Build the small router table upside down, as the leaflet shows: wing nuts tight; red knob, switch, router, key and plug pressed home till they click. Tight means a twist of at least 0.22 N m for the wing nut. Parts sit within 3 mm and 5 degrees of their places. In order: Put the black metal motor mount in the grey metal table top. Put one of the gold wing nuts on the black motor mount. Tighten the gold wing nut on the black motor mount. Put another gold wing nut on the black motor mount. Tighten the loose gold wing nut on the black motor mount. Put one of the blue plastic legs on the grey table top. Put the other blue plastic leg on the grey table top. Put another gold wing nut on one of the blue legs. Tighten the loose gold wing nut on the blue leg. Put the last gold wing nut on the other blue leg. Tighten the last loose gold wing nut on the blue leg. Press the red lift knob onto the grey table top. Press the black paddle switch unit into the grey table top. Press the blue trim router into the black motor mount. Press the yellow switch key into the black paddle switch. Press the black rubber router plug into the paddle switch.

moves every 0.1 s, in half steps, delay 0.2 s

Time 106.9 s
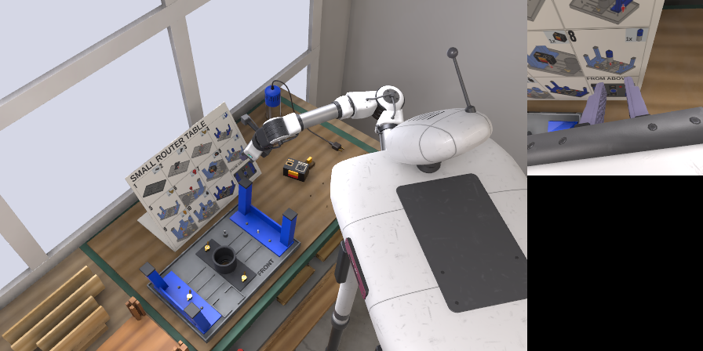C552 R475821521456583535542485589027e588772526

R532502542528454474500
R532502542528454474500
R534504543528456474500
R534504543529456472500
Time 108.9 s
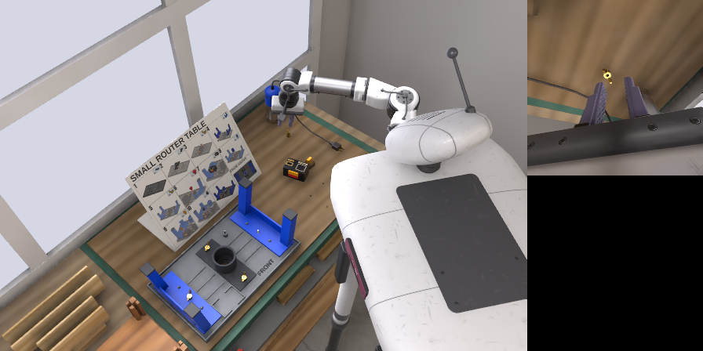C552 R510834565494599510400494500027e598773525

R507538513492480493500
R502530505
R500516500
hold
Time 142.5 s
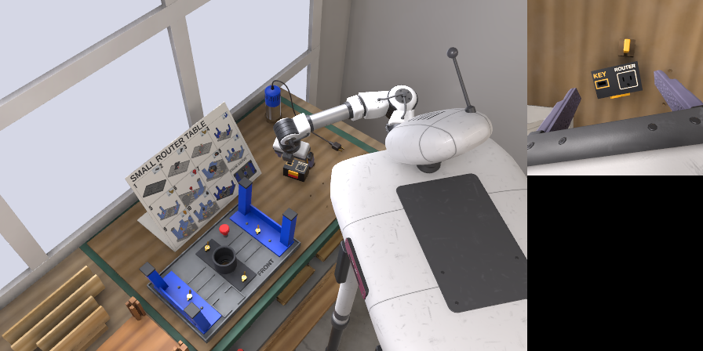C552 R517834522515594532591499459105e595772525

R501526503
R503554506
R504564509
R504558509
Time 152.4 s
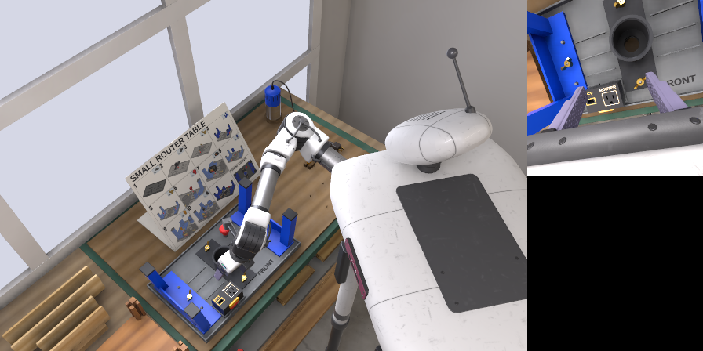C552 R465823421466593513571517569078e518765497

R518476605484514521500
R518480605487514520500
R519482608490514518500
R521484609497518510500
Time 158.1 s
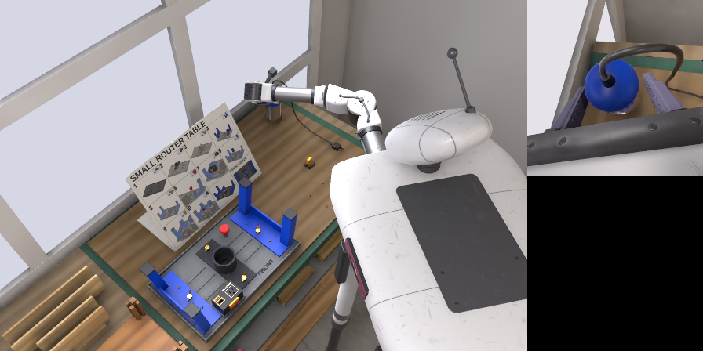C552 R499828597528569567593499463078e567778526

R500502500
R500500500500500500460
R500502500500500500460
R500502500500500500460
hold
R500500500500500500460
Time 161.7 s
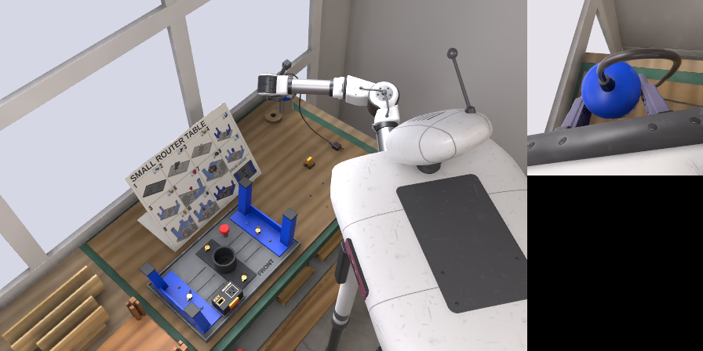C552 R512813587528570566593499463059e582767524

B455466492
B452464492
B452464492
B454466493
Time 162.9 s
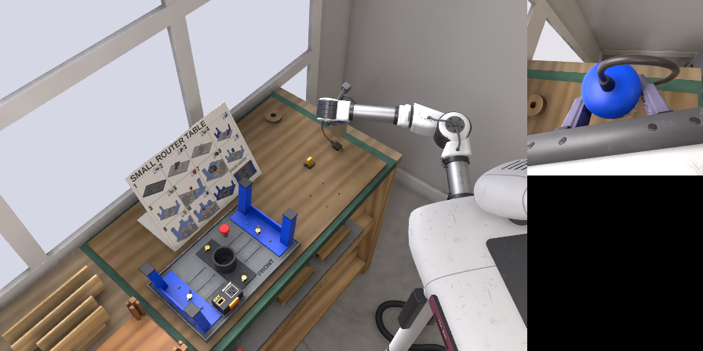C552 R557812556531569565591499458059e625767489

hold
hold
R500490491500488500500
R502484486500476500500
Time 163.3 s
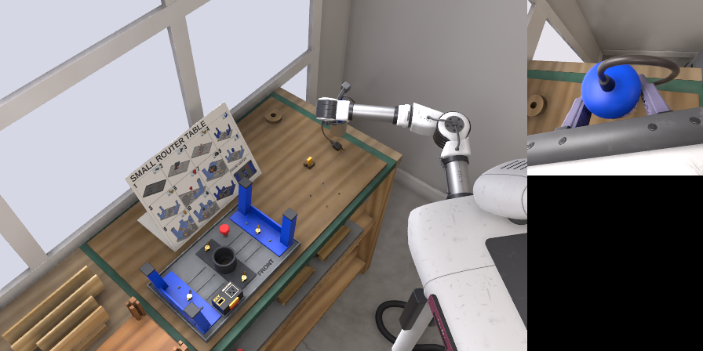C552 R557812556531569565591499458059e624767490

R505478480503468499500
R504480478501464498500e562506492
R503480475500462500500e564522495
R502480477500462500500
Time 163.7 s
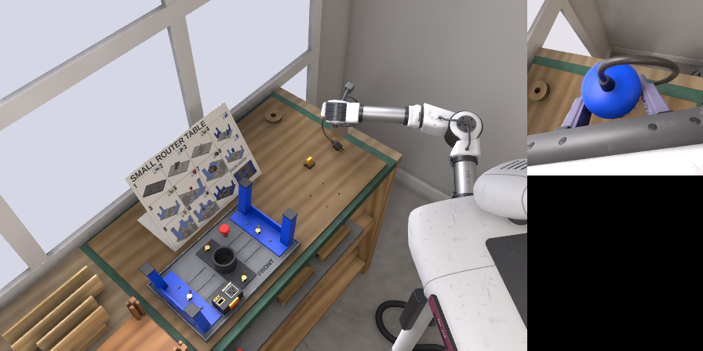C552 R558810553516569570598498479059e635766488

R497480470500462500500
R486482460500462500500
R470486448500462500500
R455488436503464499500
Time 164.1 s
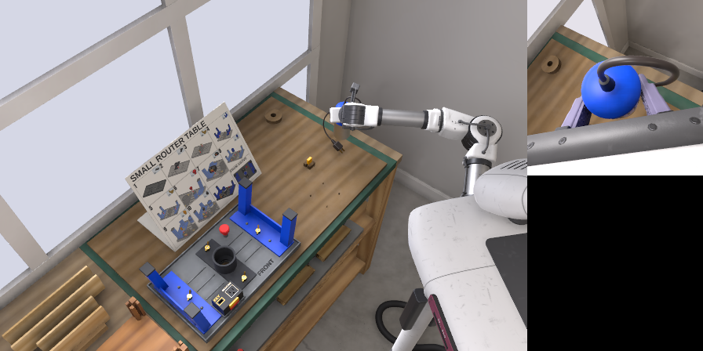C552 R556807546495570571600499508059e647769486

R441492425502468501500
R433494419500472500500
R428498419500476500500
R428498419500478500500
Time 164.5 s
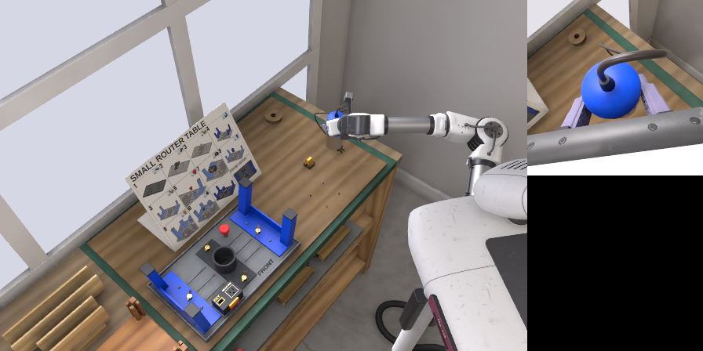C552 R546806534479570569595499530059e649769485

R430498420500478500500
R430496420500478500500
R428498419500478500500
R427498421502478501500
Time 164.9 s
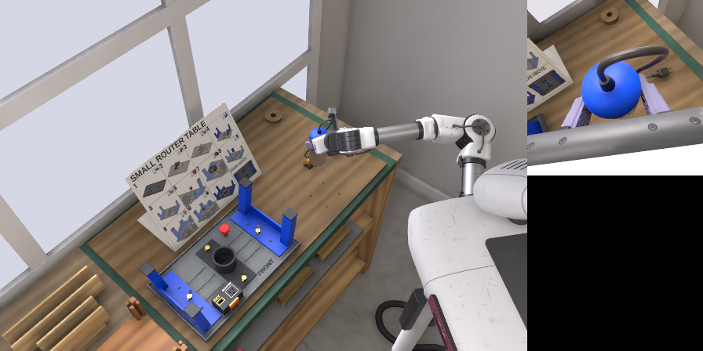C552 R531807517468570564589499546059e640768487

R430498420502476501500
R432498421500476500500
R430498420500478500500
R430496420500480500500
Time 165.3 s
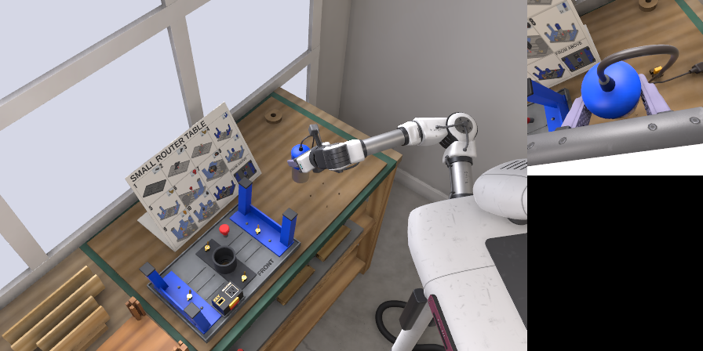C552 R513808497457570557579498562059e625768490

R431494418499480502500
R431494418499480502500
R431494418500482500500
R432492421502482501500
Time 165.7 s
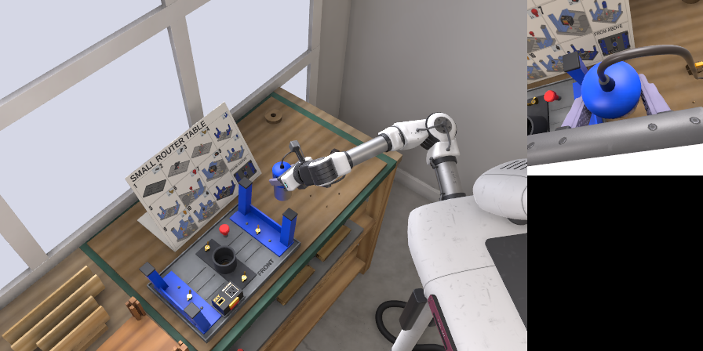C552 R500809483450570550570499572059e614767490

R432492421502482501500
R432492421500484500500
R433492419500484500500
R433492419499482502500
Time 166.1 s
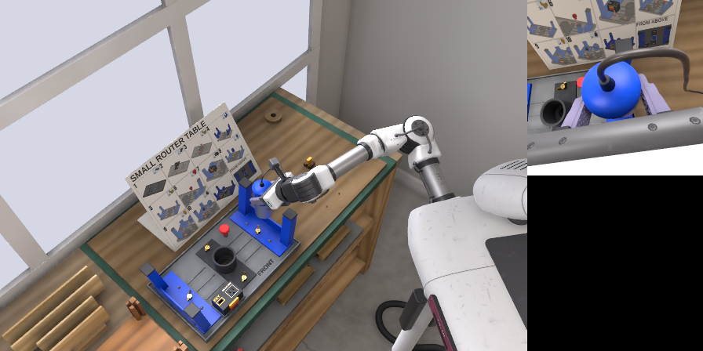C552 R484809466444570543560499580059e597767487

R434490420499482502500
R435492422500484500500
R443496430502488501500
R451502441
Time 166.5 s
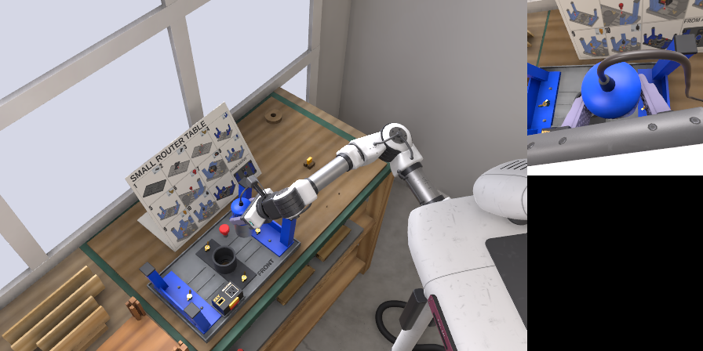C552 R467808447438571535548499588059e577768479

R461506452499498502500
R467506462
R475504473
R484500479
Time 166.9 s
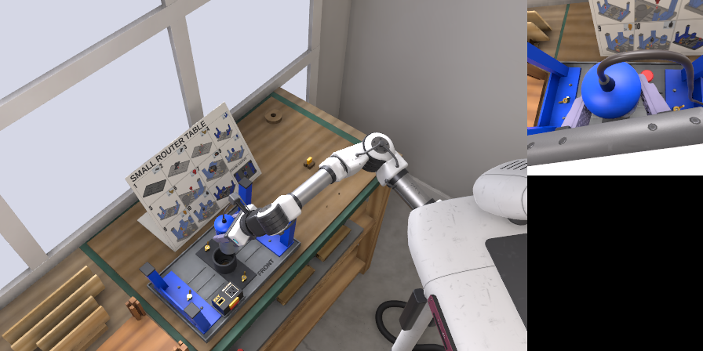C552 R459810437437570533546499589059e568769473

R494496488
hold
hold
hold
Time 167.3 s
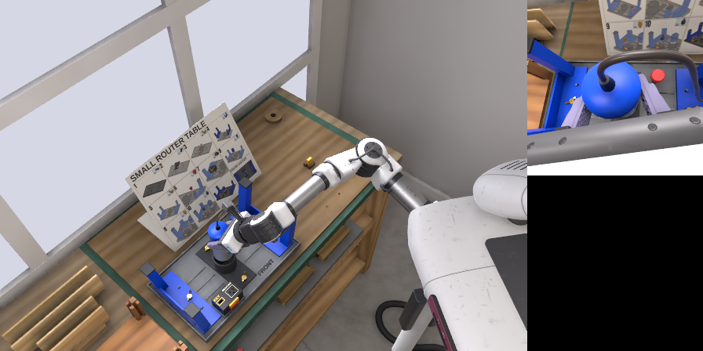C552 R455812433437570533546499589059e563770470

hold
hold
hold
R502492501
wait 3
R503510499
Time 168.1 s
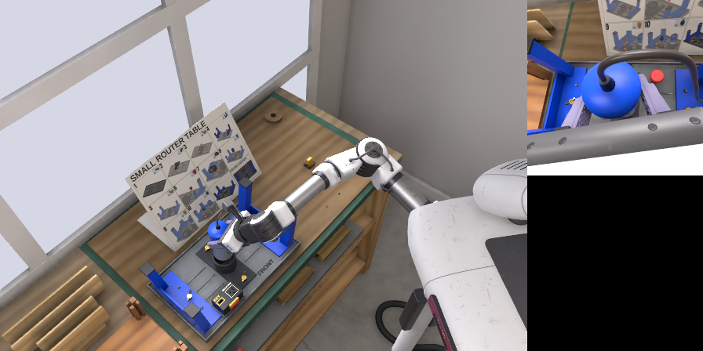C552 R455812434437570533546499589059e563770470

R503524499502498501500
R503526499
R503516499
R503504499
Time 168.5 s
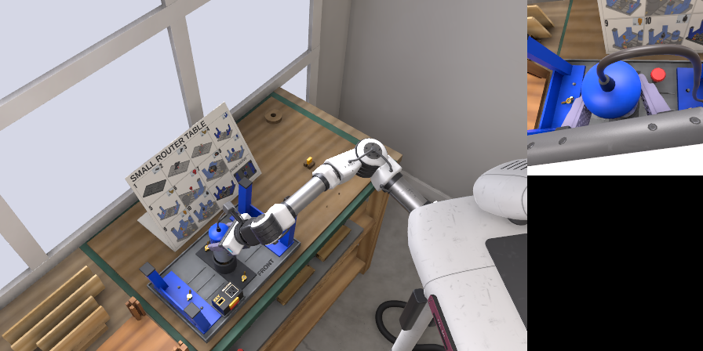C552 R455816434437570533545499589059e563772470

R503496499
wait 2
R503506499
R503516499
R502524501
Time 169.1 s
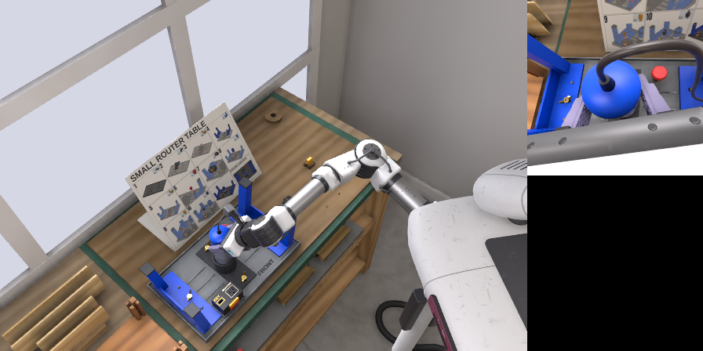C552 R455818434436570532545499589059e563773471

R502520501
R504518502
R504518502
R504520502
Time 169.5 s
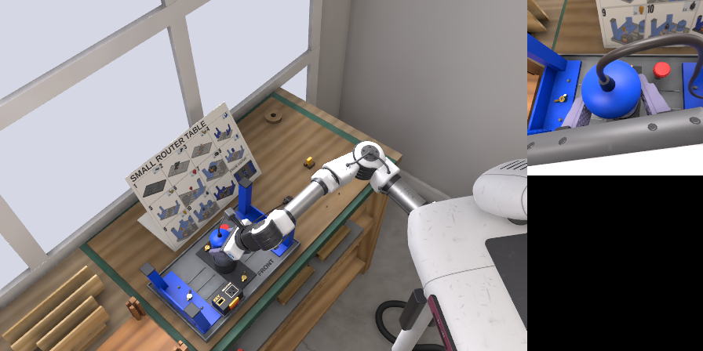C552 R455824434436570532545499590059e563776471

R502520501
R501518503
R498516504
R497518505
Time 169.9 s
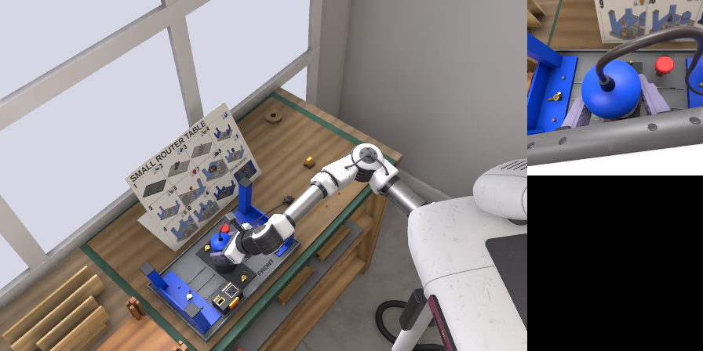C552 R455829434436570532544499590059e562779472

R497524507
R495530506
R494534508
R493534510
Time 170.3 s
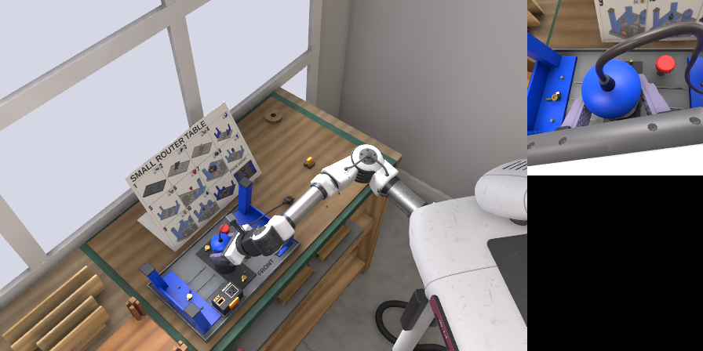C552 R455829434436570532544500590059e562780472

R493536510
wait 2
R497522507
R500510504
R504498502
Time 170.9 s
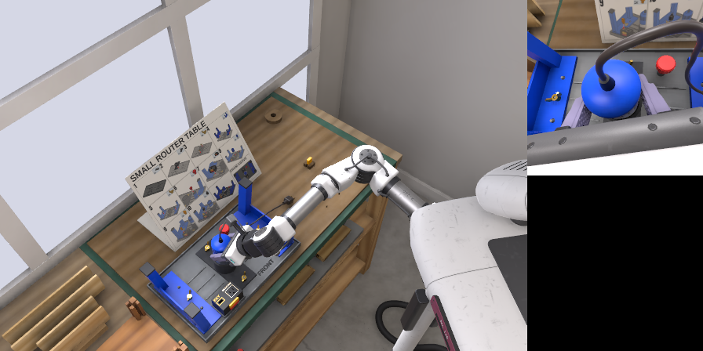C552 R455829434435569532544499590059e562780472

R504490500e498486495
Re498486495
R504488500
hold
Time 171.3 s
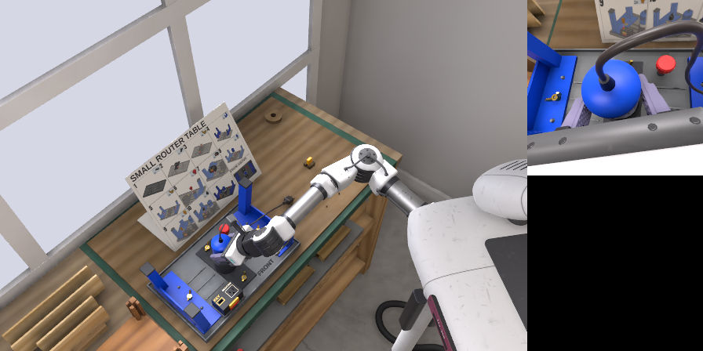C552 R455829434435569532544499590059e562779472

R504488500501502498500
hold
R504492500501502498519
hold
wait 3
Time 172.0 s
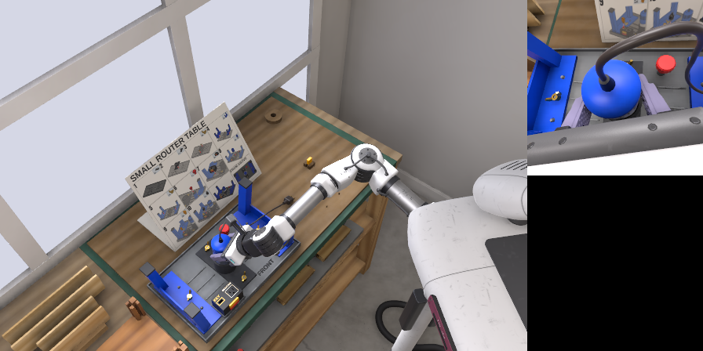C552 R455829434436569532544499590059e562778472

hold
hold
hold
hold
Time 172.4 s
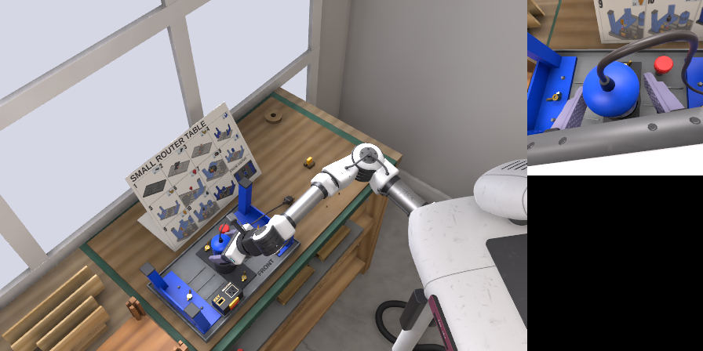C552 R456828434436570533545499589078e562778471

R500502500
hold
R499504502
hold
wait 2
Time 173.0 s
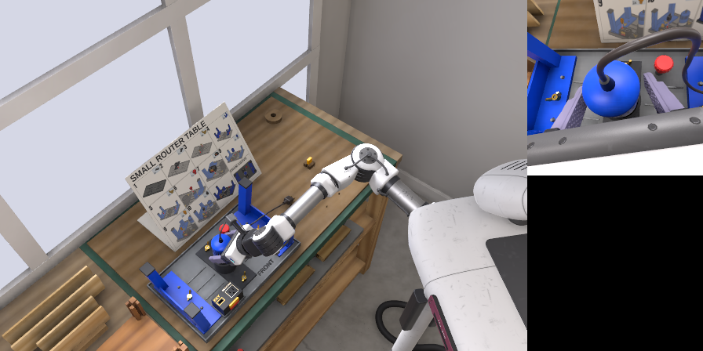C552 R456829434436570533545499589078e562778471

R516478490
R534452481
R546436473498500499500
R551436469496500498460
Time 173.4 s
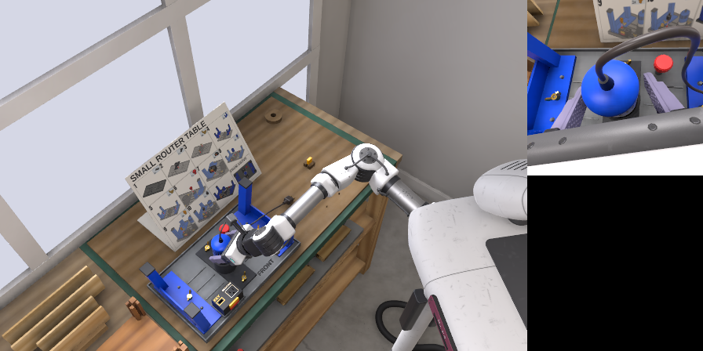C552 R457827433437570533545499589078e563777472

R558438457489498495460
R571442454480498490460
R580458494478498490500
R582478542478498490460
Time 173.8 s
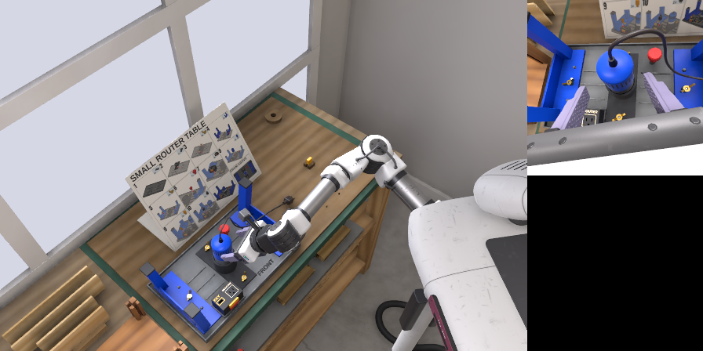C552 R468814426437572530544502590078e567769473

R576494577481500489472
R567502592486504489500
R559508599495506491500
R554510604503508495500
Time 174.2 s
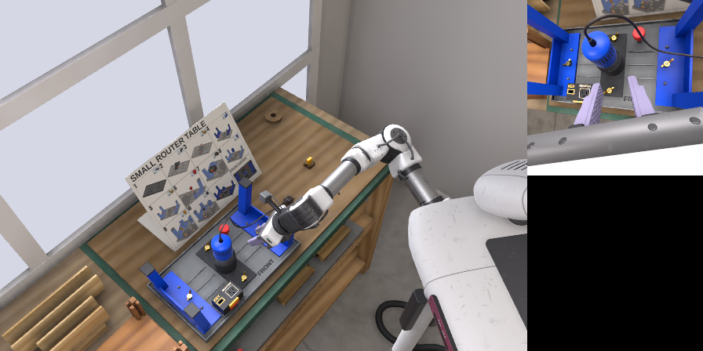C552 R487808434444581517545512589030e588771485

R553512607507510495500
R550512608509510495500
R548512607509510495500
R546514607509510495500
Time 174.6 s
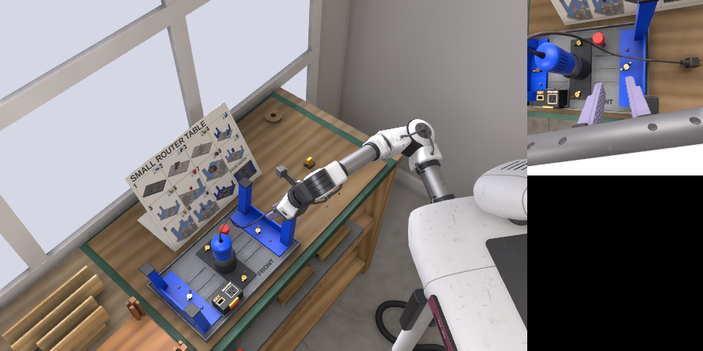C552 R497809453448583521550510586030e602774490

R546516607510510494500
R547518605510510494500
R549520606509510495500
R548522607509510495500
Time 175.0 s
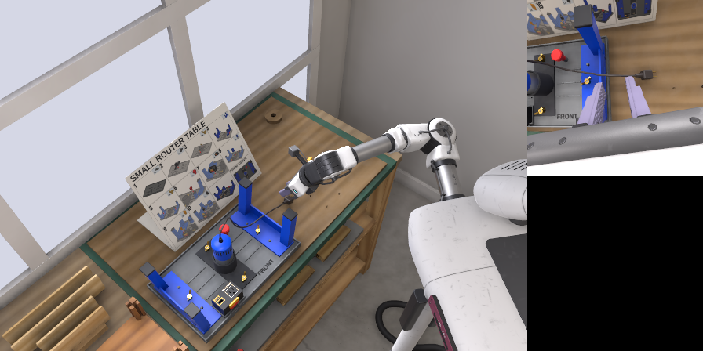C552 R507812476453583530556502583030e618776492

R546524607506510496500
R544526603505508498500
R545532601503506499500
R544534599500506500500
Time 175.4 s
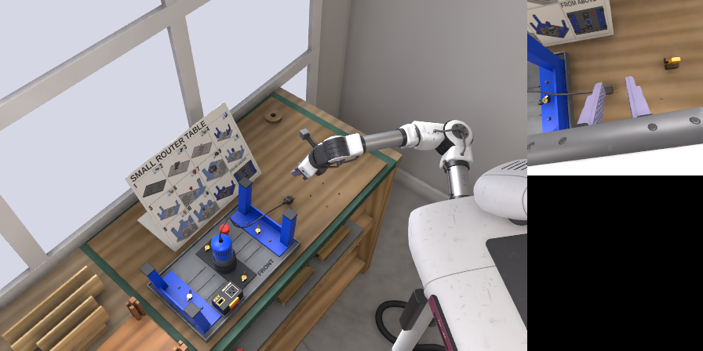C552 R517817499458582538562496579030e630779492

R542544593495506502500
R536550586495504502500
R528556567495502502500
R517556544495500502500
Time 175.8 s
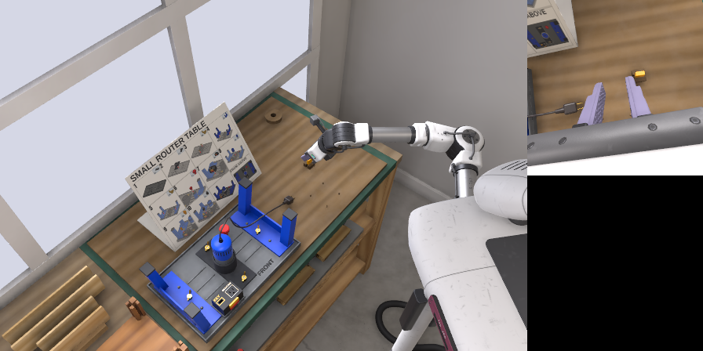C552 R528826523459583538565497576030e641788492

R508546520
R504532506
R500516500
hold
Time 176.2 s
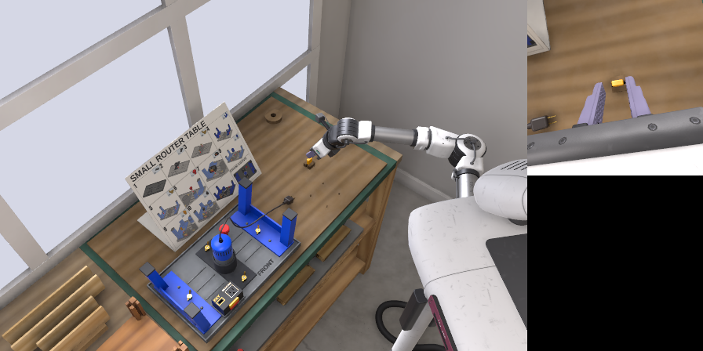C552 R531836530458584536565500576030e643793491

hold
hold
hold
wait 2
R500498500
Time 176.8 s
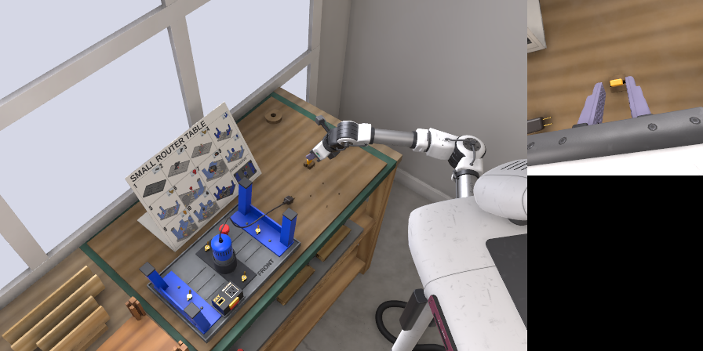C552 R531838530458583536565500576030e643795491

hold
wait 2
R496520503500506500500
R493538505498512499500
R492544507
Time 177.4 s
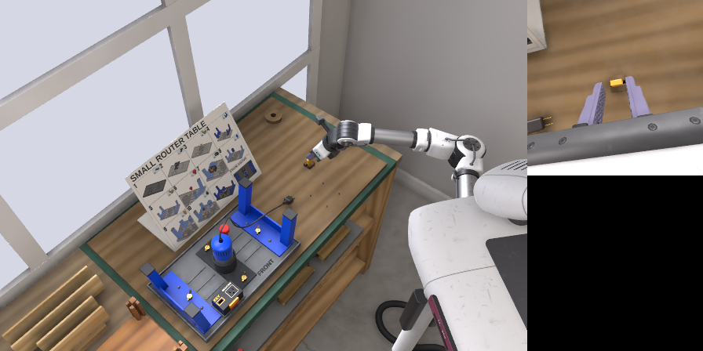C552 R531838530458583536565500576030e643794491

R494538508501504498500
R495526506
R496516505
R499508502
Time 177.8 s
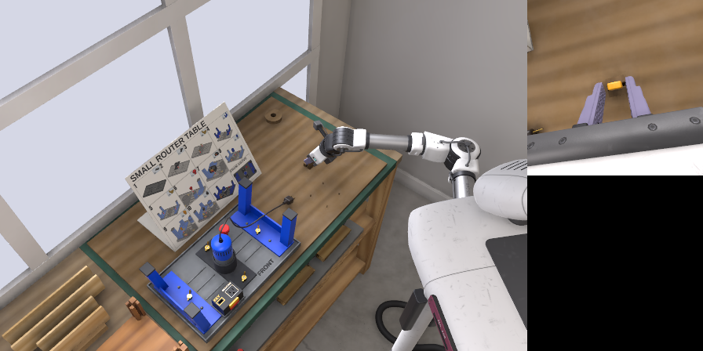C552 R529846532461584538570500572030e640798492

hold
R500500500
R500500500500500500470
hold
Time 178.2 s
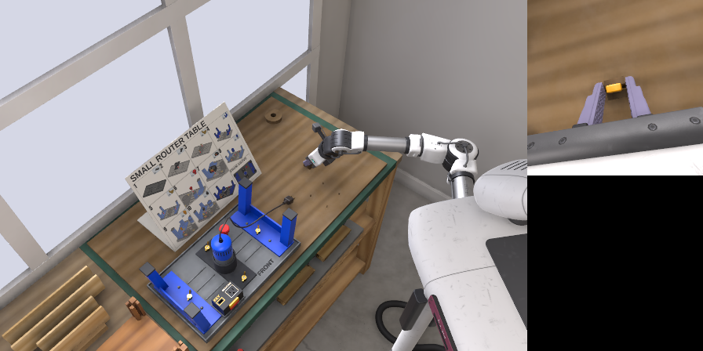C552 R529848532462584538570499572030e640799492

R500500500
hold
hold
hold
hold
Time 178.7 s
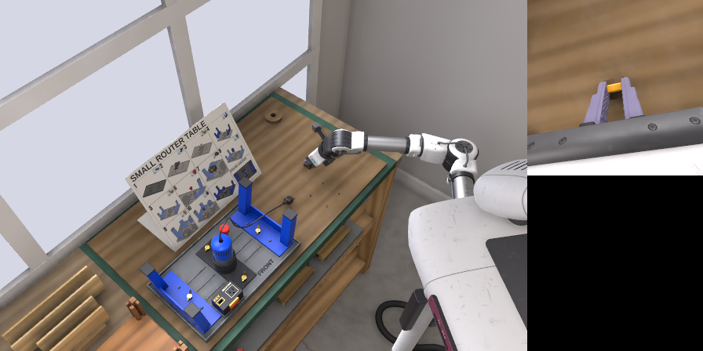C552 R529848532462584538570499572019e640799492

hold
R498472499
R499444493
R499430464
R496432434
R496434416
